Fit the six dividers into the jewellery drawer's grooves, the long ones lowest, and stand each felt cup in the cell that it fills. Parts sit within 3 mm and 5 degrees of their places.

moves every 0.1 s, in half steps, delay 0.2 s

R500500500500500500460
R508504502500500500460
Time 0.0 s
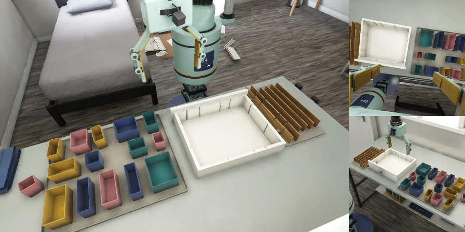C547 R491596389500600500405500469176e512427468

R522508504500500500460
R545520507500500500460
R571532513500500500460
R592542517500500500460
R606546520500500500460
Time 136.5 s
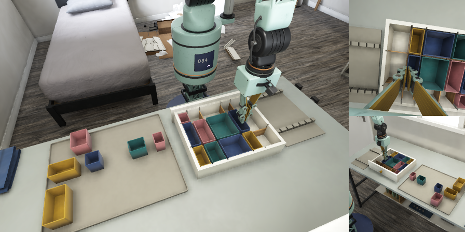C547 R563656388499600500404499472002e555458422

hold
hold
hold
R500486500
R498468500
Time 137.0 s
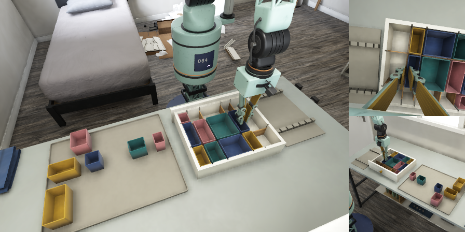C547 R563657387499600500404499472013e556459421

R482444500500502498500
R460432498500506498500
R421446496500512500500
R393472494500518500500
R377492493502524500500
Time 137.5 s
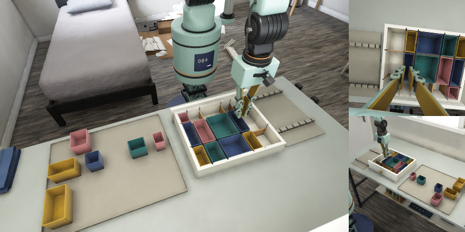C547 R557644387500600499403500475013e550451429

R375498495502528502500
R375500495502530502500
R372502496502532502500
R372500496501534504500
R375502493499536506500
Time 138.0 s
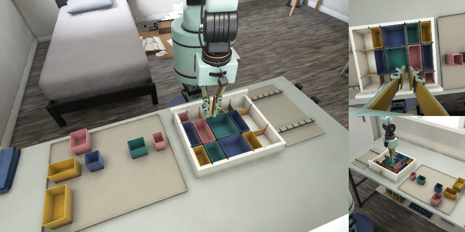C547 R524642386502600500400502499013e527448431

R373502492499536506500
R372502496501538504500
R374500497501538504500
R373502494501540504500
R373502494501540504500
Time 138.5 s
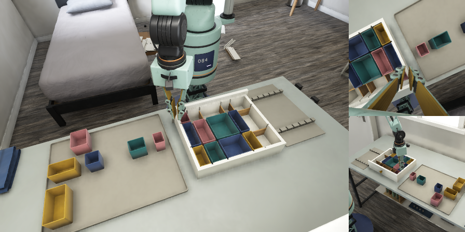C547 R491642385502600500405502532013e504450432

R373502494501540506500
R375500495501538506500
R373502494501538506500
R373504494501538504500
R373502494499538504500
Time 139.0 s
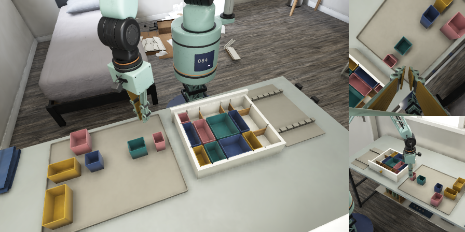C547 R457642383502600500423501564013e482453434

R373502494499536504500
R375502495501534504500
R373502494501530506500
R373502494499528506500
R375504493499526506500
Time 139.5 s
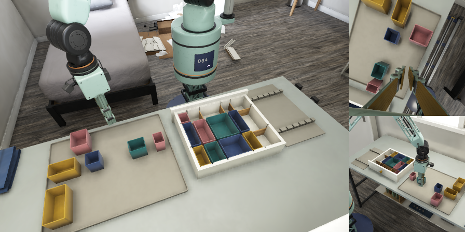C547 R423642382502600500448501585013e463460437

R381506494499524504500
R397512495499518504500
R421516498499512504500
R452522496499508506500
R478524498
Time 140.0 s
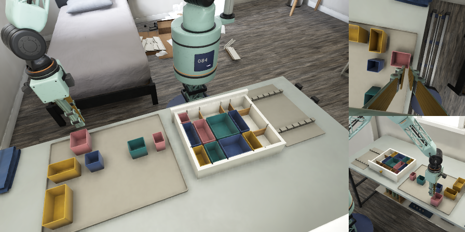C547 R393643381502600500467501594013e445470439

R492516498
hold
hold
hold
R500510498
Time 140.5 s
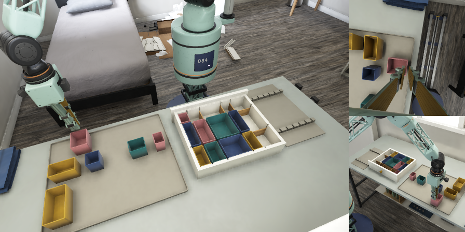C547 R388647381500600500469500595013e441474438

R500522498
R500536500
R502542500
R500536500
R500524500
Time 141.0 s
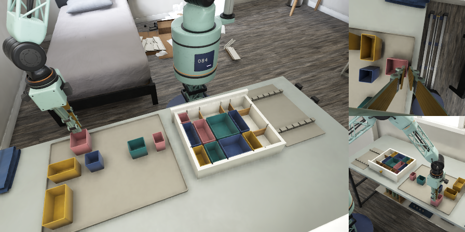C547 R388654381500600500469500595013e439478436

hold
R500502500
hold
R500500500500500500487
hold
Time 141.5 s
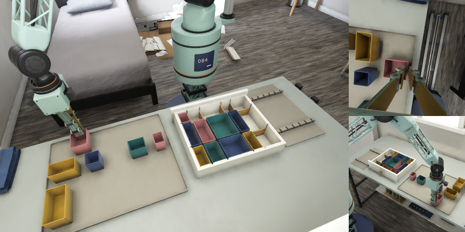C547 R388657381500600500469500595013e438480435

hold
hold
hold
hold
hold
